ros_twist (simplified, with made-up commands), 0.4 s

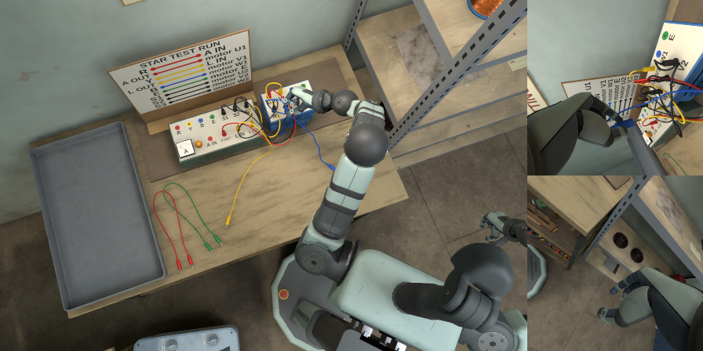R 383 -255 971, -28 -16 -95, 80 50 -33, 17, tips 13 18 105, 13 60 106, 5 36 62, -8 34 55. L 421 455 1118, -52 42 -74, -58 -81 -5, 1, tips 11 -29 104, 14 -48 105, 6 -38 53, -8 -36 47. Base. Camera -44 301 2268, 21 11 -97, 44 -90 0

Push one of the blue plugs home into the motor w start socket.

right_twist: {linear: {x: 0.000, y: 0.000, z: 0.000}, angular: {x: 0.00, y: 0.00, z: 0.00}}
right_gripper: {position: 0.017}
right_thumb: {thumb_x: 0.000, thumb_y: 0.000, thumb_z: 0.000}
right_index: {index_x: 0.000, index_y: 0.000, index_z: 0.000}
right_middle: {middle_x: 0.000, middle_y: 0.000, middle_z: 0.000}
right_ring: {ring_x: 0.000, ring_y: 0.000, ring_z: 0.000}
left_twist: {linear: {x: 0.144, y: 0.032, z: 0.005}, angular: {x: 0.11, y: 0.01, z: -0.14}}
left_gripper: {position: 0.000}
left_thumb: {thumb_x: 0.000, thumb_y: 0.000, thumb_z: 0.000}
left_index: {index_x: 0.000, index_y: 0.000, index_z: 0.000}
left_middle: {middle_x: 0.000, middle_y: 0.000, middle_z: 0.000}
left_ring: {ring_x: 0.000, ring_y: 0.000, ring_z: 0.000}
cmd_vel: {linear: {x: 0.000, y: 0.000}, angular: {z: 0.000}}
